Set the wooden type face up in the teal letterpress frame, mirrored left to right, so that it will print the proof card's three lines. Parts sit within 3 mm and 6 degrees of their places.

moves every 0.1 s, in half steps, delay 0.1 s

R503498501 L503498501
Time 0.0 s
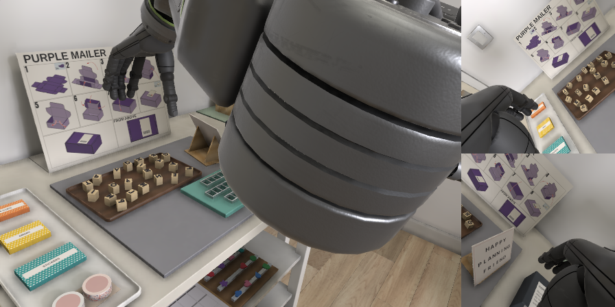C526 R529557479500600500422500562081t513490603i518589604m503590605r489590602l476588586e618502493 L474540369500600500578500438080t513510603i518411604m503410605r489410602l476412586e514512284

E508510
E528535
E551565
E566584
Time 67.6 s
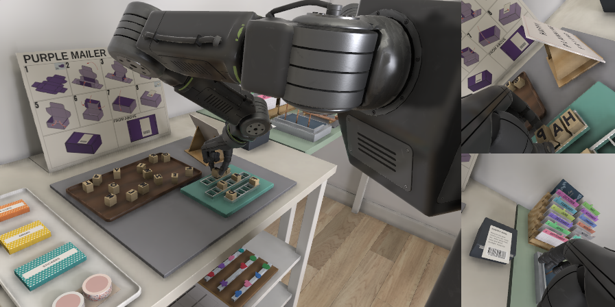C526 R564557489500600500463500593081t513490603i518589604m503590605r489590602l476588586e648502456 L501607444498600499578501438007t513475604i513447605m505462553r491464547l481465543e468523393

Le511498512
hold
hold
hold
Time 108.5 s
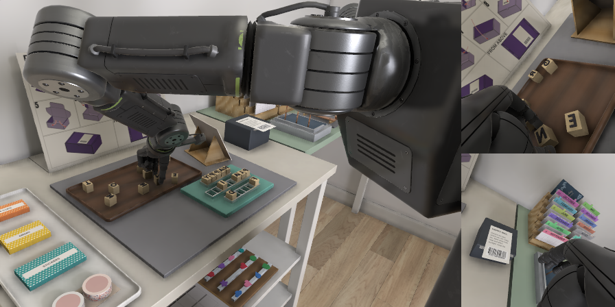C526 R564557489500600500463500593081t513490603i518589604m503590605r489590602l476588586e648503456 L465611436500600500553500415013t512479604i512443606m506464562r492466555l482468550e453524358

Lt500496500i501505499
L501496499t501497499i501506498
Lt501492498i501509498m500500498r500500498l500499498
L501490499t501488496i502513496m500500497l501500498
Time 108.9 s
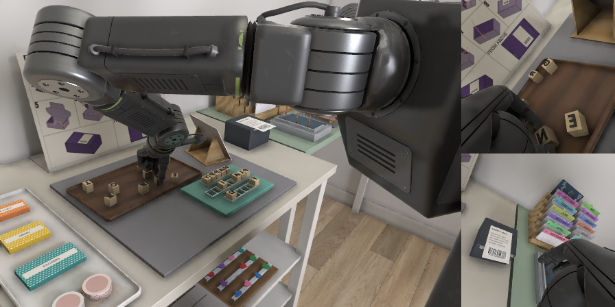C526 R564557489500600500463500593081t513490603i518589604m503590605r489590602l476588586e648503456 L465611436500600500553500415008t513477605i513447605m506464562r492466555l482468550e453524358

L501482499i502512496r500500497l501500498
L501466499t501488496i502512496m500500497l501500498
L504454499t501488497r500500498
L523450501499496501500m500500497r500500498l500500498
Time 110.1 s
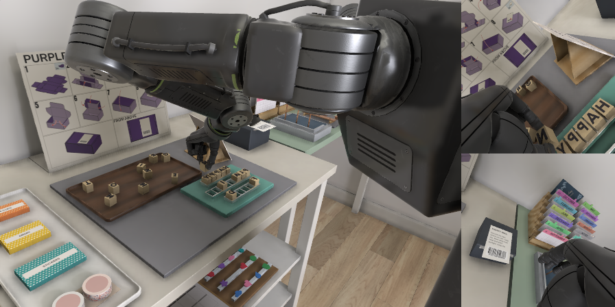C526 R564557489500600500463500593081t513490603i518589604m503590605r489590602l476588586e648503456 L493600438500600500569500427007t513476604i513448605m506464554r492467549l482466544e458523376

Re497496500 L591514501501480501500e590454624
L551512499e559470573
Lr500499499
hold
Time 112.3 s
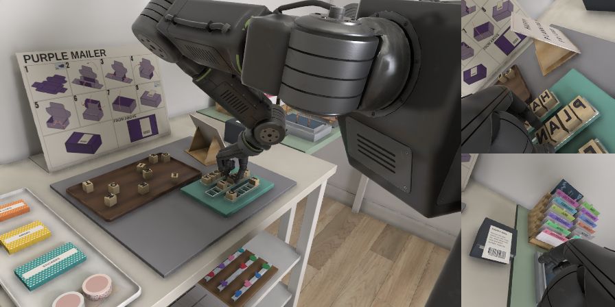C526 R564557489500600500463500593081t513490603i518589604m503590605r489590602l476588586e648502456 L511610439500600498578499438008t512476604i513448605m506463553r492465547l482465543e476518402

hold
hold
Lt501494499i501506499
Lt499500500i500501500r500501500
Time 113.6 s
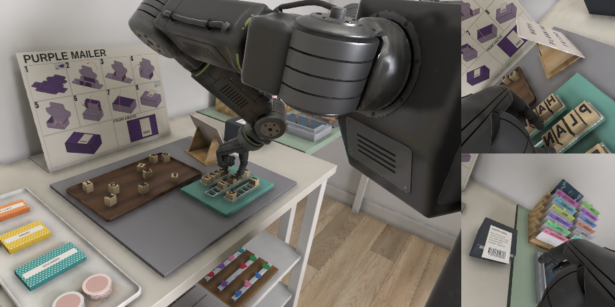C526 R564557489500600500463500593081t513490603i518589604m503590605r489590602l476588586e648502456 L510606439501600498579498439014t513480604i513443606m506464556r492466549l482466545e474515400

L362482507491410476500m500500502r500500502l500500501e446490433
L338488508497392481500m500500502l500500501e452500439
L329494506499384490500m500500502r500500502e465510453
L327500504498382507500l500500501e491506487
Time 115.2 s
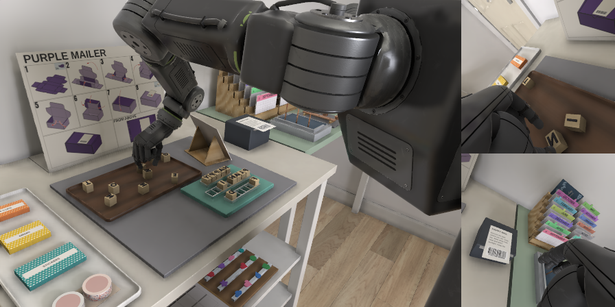C526 R564557489500600500463500593081t513490603i518589604m503590605r489590602l476588586e648502456 L457606442500600500583500556014t513480604i513442606m505464562r492466555l482467550e470516396

L501528501
L501518499
hold
hold
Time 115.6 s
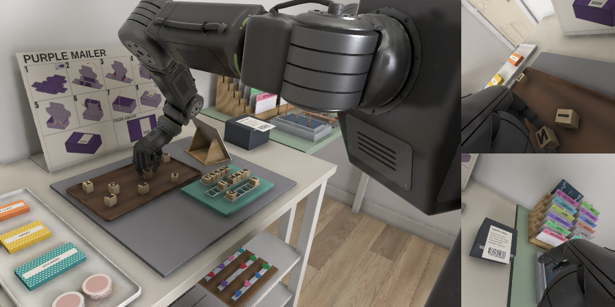C526 R564557489500600500463500593081t513490603i518589604m503590605r489590602l476588586e648502456 L457611443500600499583501556014t513480604i513442606m505464562r492466555l482467550e472520397

hold
hold
Lt500495500i500507499
hold
Lt500495500i500507500
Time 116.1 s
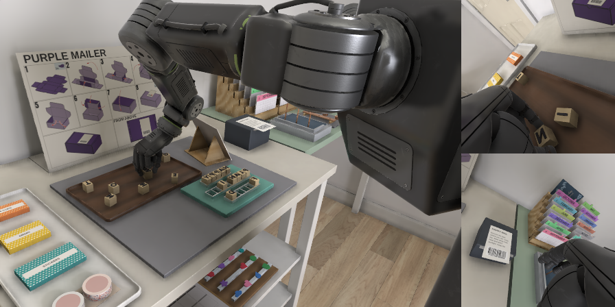C526 R564557489500600500463500593081t513490603i518589604m503590605r489590602l476588586e648502456 L457611443500600500583501556010t513478604i513445606m505464562r492466555l482467550e472520397

Lt500499500i500501500
L501496499t501495498i501505498m500499499r500500499
L501496499t501491497i502509496m500500498r500500498l500500498
L501490499t501488496i502512496m500500497r500500497
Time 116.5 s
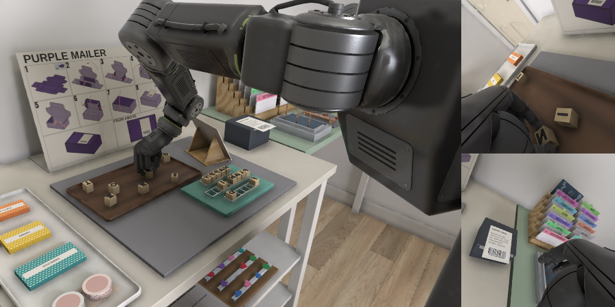C526 R564557489500600500463500593081t513490603i518589604m503590605r489590602l476588586e648502456 L457611443500600500583501556008t513476604i513447605m505463562r492466555l482467550e472520397

L500482497t501489497
L500466497i501510497m500500497r500500498l501500498
L504454496501502499500r500500498e495468494
L523450495505516490500m500500497r500500498l501500498
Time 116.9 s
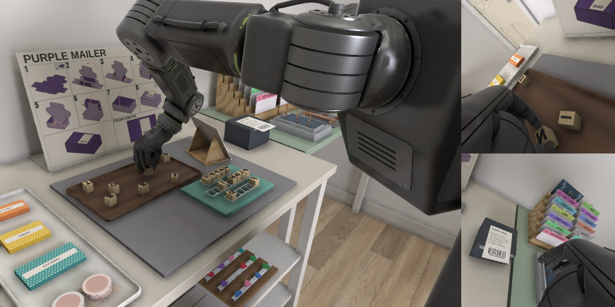C526 R564557489500600500463500593081t513490603i518589604m503590605r489590602l476588586e648502456 L457608443500600500583500556007t513476604i513448605m505464558r492466552l483467547e471519397

L550454489509536483500
L588462484508566476500m500500497r500500498l500500498
L624472478508592473500e475452458
L650482476505610479500e490458477
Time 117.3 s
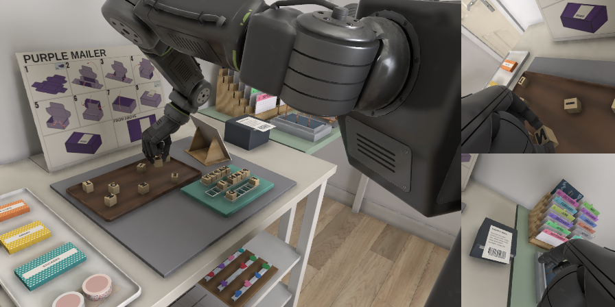C526 R564557489500600500463500593081t513490603i518589604m503590605r489590602l476588586e648502456 L466601442509600503593491536007t513476604i513448605m505463555r492466550l483467545e468511392

L664492474502618490500m500499498r500499498l500499499e508466503
L669500474501620504500
L668506476505616514500
L644514476509598522500
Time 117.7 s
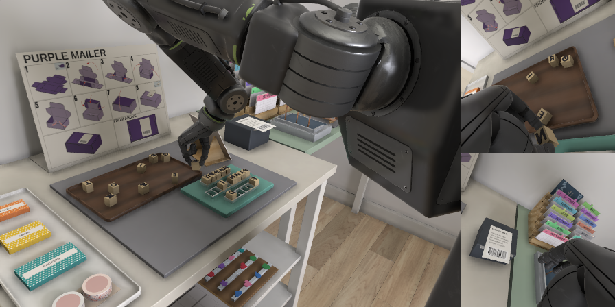C526 R564557489500600500463500593081t513490603i518589604m503590605r489590602l476588586e648502456 L491600438512599497596487474008t513476604i513448605m505463553r492466548l482466544e468505391

L611518479512576522500e549514559
L569514486511546515500r499499499l500499499e535514541
Le522508524
hold
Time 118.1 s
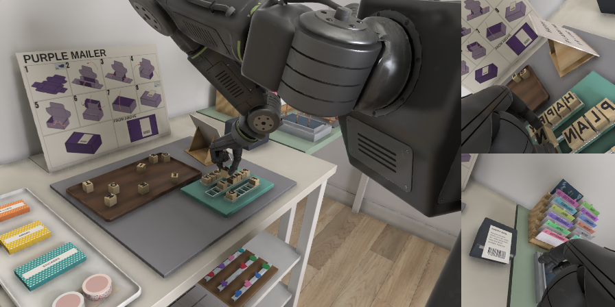C526 R565557489500600500463500593081t513490603i518589604m503590605r489590602l476588586e648502456 L507602435500600499579499438008t513476604i513448605m505462553r492465547l482465543e475506400

hold
hold
hold
L501516499499500501500
L501530499
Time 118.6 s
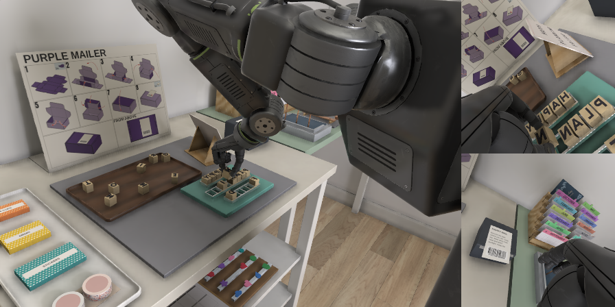C526 R564557489500600500463500593081t513490603i518589604m503590605r489590602l476588586e648502456 L508603435500600500577500437008t513476604i513448605m505462553r491465547l482465543e476506401

L501534499
L500530500500500503500
L499522499
L500518497
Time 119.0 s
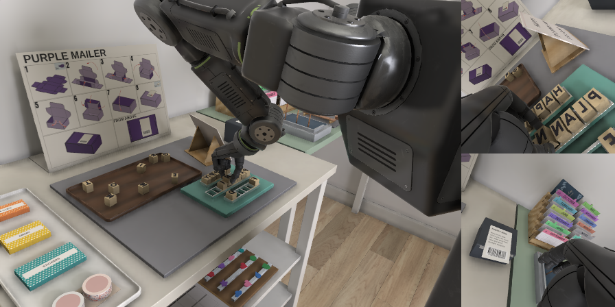C526 R564557489500600500463500593081t513490603i518589604m503590605r489590602l476588586e648502456 L508607435499600499577500437008t513476604i513448605m505462553r491465547l482465543e477510402

hold
L500506497
hold
hold
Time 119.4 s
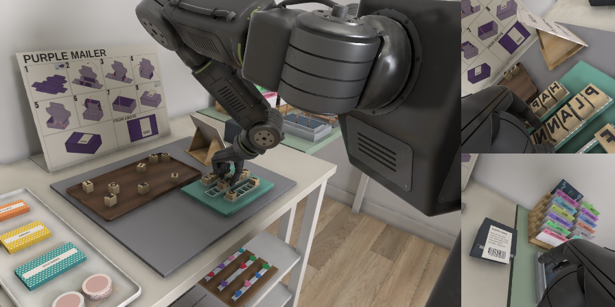C526 R564557489500600500463500593081t513490603i518589604m503590605r489590602l476588586e648502456 L508610435498600499577501437008t513476604i513448605m505462553r491465547l482465543e478512403

hold
Lt500495499i501505499
Lt499500500i500501500
L501498499t500501500i500499500
Lt500502500i500498500
L501496499t500502500i500498500
L500492497
L500480497i500498500m500500501r500500501l500501501e497478497
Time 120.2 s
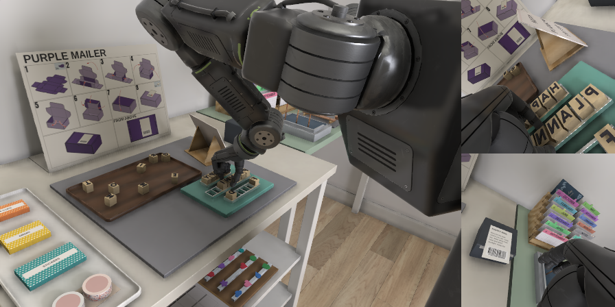C526 R564557489500600500463500593081t513490603i518589604m503590605r489590602l476588586e648502456 L508610435498600499577501437012t512478604i513445605m505462553r491465547l482465543e478512403

L497468497499504499500i500498500m500501505r500502503l500500502
L482464495493516493500i500498500m500500505r500501505l500501503
L461466493486534485500m500500505l500501505e430466421
L428474487481560482500m500499503r500500502e395486368
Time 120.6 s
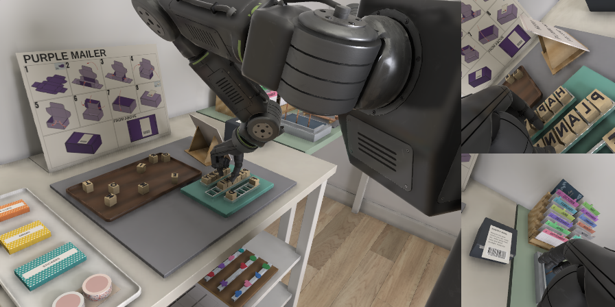C526 R565557489500600500463500593081t513490603i518589604m503590605r489590602l476588586e648502456 L507605435500600497574498433013t512479604i513443605m506463557r491466551l482466545e476508401

L399482482477584481500m500500502r500500502e384504330
L381488477479602486500m500500502l501501502e397516317
L375492474486610491500r500500502l501500501e425518333
L384494474496606496500m500500502r500500502e450520361
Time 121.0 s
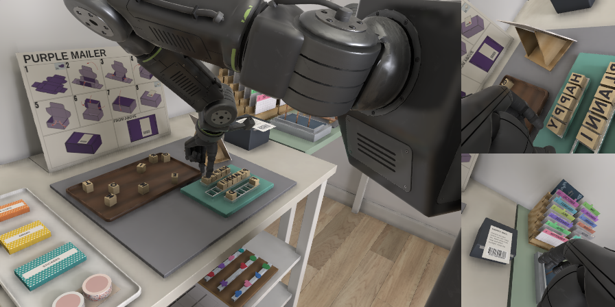C526 R564557489500600500463500593081t513490603i518589604m503590605r489590602l476588586e648502456 L492603432506598482538481409013t512479604i513442605m506463560r491466553l482467549e460507378

L393496476504600499500l500500501e469518390
L402498479511592498500e480524410
L409502481517584498500r500500501e485536419
L413504482520578495500e487558427
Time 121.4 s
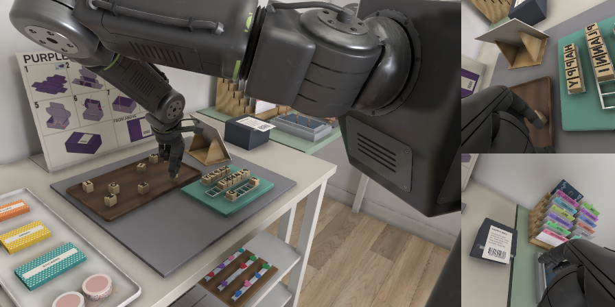C526 R564557489500600500463500593081t513490603i518589604m503590605r489590602l476588586e648502456 L474602428498598482485482403013t512479604i513442605m506463562r491466555l482467550e453510358

Re499504501 L420508481523572492500e494564440
L431514482524564491500e499564457
L445516485523550490500e501552477
L468512492517532492500
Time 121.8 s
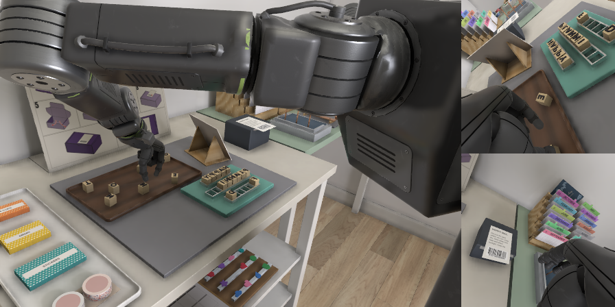C526 R564557489500600500463500593081t513490603i518589604m503590605r489590602l476588586e648503456 L461605425498600494449493414013t512479604i513442605m506463562r491466556l482467550e451519347

L486506497
hold
hold
hold
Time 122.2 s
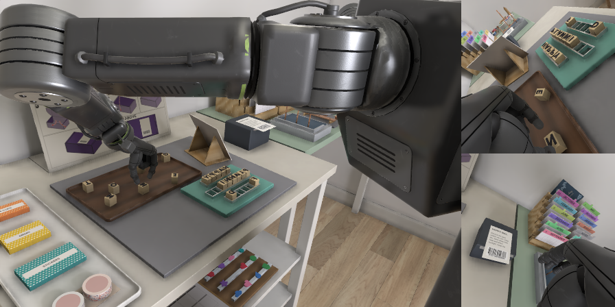C526 R564557489500600500463500593081t513490603i518589604m503590605r489590602l476588586e648503456 L458606425500600500441500420013t512479604i513442605m506463562r491466556l482467550e452523345

hold
L501512499
L500524497
L500530497
L501526499
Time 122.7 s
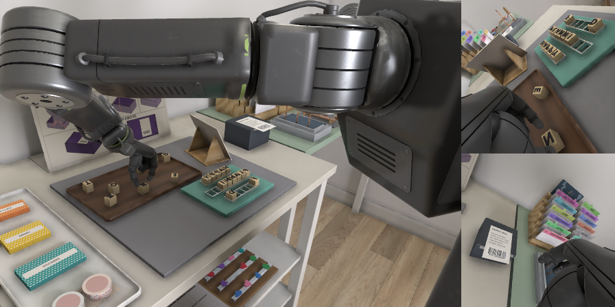C526 R564557489500600500463500593081t513490603i518589604m503590605r489590602l476588586e648503456 L458608425500600500440500420013t512479604i513442605m506463562r491466556l482467550e452524346

L503516500
hold
hold
L503500497
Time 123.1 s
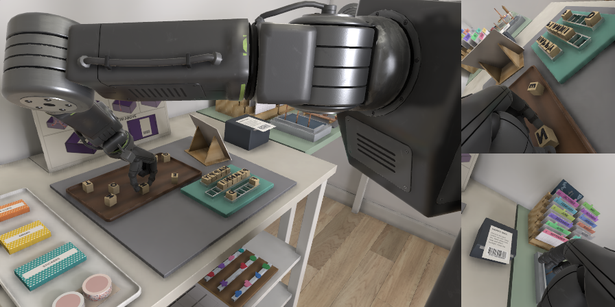C526 R564557489500600500463500593081t513490603i518589604m503590605r489590602l476588586e648503456 L458611425500600500440500420013t512479604i513442605m506463562r491466556l482467550e452526347

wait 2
L501498499t500498500i500502500
Lt500496500i500505500
Lt500496500
Lt500496500i500505500
Lt500499500i500502500
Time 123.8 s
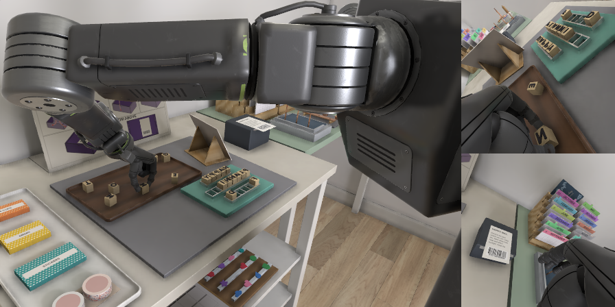C526 R564557489500600500463500593081t513490603i518589604m503590605r489590602l476588586e648503456 L458611425500600500440500420009t512476604i513445606m506463562r491466556l482467550e452526347

L501496499t501495499i501506498r500500499l500500499
L501490499t501490497i502510496m500500497r500500497l501500498
L501480499t501489496i502511496
L501466499t501488497i501511497l501500498
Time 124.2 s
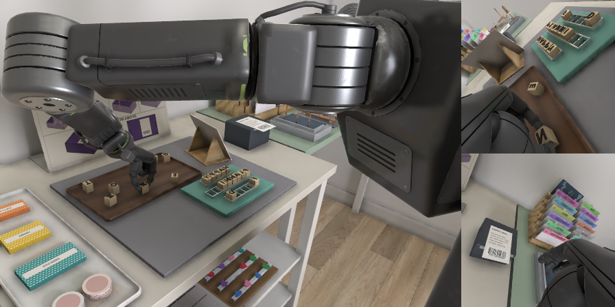C526 R564557489500600500463500593081t513490603i518589604m503590605r489590602l476588586e648503456 L458611425500600500440500420008t513476604i513447605m506463561r491466554l482467550e452526347

L506452500500502500500m500500497r500500498l501500498
L520450501494516505500r500500498
L541452503487536512500t501489497m500500497r500500498l500500498
L566464504482566519500e501476554
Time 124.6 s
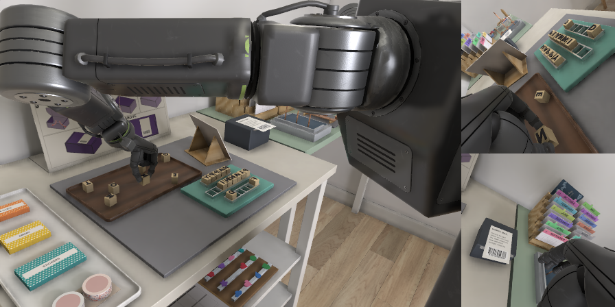C526 R564557489500600500463500593081t513490603i518589604m503590605r489590602l476588586e648503456 L459604425499600498437498422007t513475604i513447605m506463557r492466552l483467547e452523345

L590472506483592523500m500500498r500500498l500500498e504476575
L606484506488608522500
L613490505492616518500m500500498r500499498l500499498
L616496502495620507500
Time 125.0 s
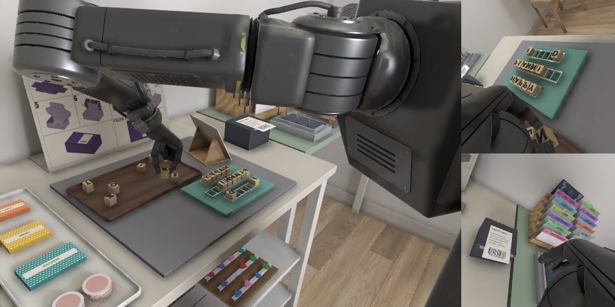C526 R564557489500600500463500593081t513490603i518589604m503590605r489590602l476588586e648503456 L473600426484599495409484461007t513475604i513447605m506463555r492466549l482467545e452520354

L616498502497622497500e524502597
L613502502496620484500e534512608
L607506504492616477500m500499499r500499499l500499499
L589512505488598473500
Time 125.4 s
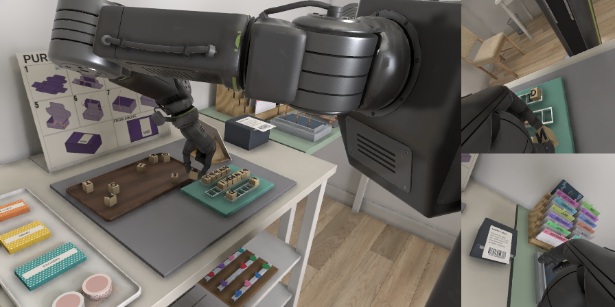C526 R564557489500600500463500593081t513490603i518589604m503590605r489590602l476588586e648503456 L491600427485599504405485526007t513475604i513447605m506463554r492466548l482466544e455520369

L569516504487574474500e543528585
L542514502491544481500e532514558
Le519506532
L509502498499508496500
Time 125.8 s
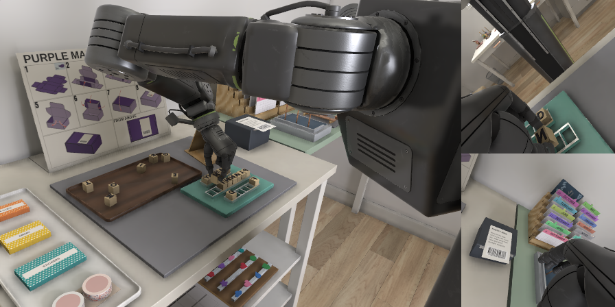C526 R564558489500600500463500593081t513490603i518589604m503590605r489590602l476588586e648503456 L502603428499600501421499562008t513475604i513447605m506462553r492465548l482465543e462524383

L503500497499502499500
hold
hold
L500514497
